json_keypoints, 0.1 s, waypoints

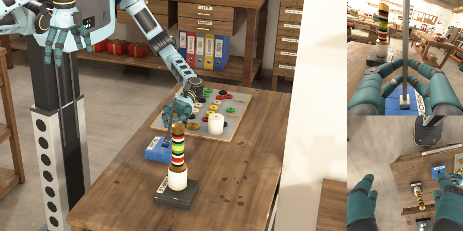R 344 -379 452, 0 0 -100, 0 100 0, 112, tips 19 -66 131, 19 66 131, -19 66 131, -19 -66 131. L 495 -82 138, 13 -98 -15, -96 -16 21, 4, tips 19 10 130, 19 -10 131, -19 -10 131, -19 10 131. Base. Camera 1265 -1345 953, -45 76 -47, 85 52 1
{"right": {"points": [344.1, -379.0, 571.9, 343.8, -444.8, 451.8, 343.8, -313.1, 451.9], "thumb": [18.6, -65.9, 131.1], "index": [18.6, 65.8, 131.2], "middle": [-18.6, 65.8, 131.2], "ring": [-18.6, -65.7, 131.2]}, "left": {"points": [479.5, 35.9, 156.9, 483.6, -83.6, 141.0, 507.0, -79.6, 135.8], "thumb": [18.5, 10.5, 130.3], "index": [18.6, -10.1, 130.6], "middle": [-18.6, -10.1, 130.5], "ring": [-18.6, 10.1, 130.7]}, "base": [0.0, 0.0, 0.000]}

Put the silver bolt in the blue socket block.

{"right": {"points": [343.7, -378.1, 572.1, 343.6, -444.0, 452.1, 343.6, -312.3, 452.1], "thumb": [18.6, -65.8, 131.2], "index": [18.6, 65.7, 131.2], "middle": [-18.6, 65.7, 131.2]}, "left": {"points": [484.4, 27.6, 159.3, 486.1, -90.7, 137.1, 505.0, -87.7, 131.3], "thumb": [18.6, 0.5, 126.0], "index": [18.6, 7.5, 122.1], "middle": [-18.6, 6.9, 122.2], "ring": [-18.6, -7.4, 122.4]}, "base": [0.4, -0.3, -0.001]}
